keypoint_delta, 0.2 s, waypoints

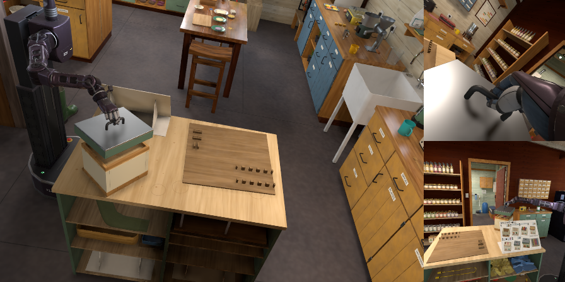R -269 993 1175, 28 92 -27, 66 -38 -65, 0, tips 13 35 104, 20 43 105, 6 38 104, -9 36 47, -18 35 42. Base. Camera 1327, 11 65 75, 99 -17 0

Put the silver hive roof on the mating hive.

R500498501t497516493i498493497m498493496r500500500l501499501 B500500500
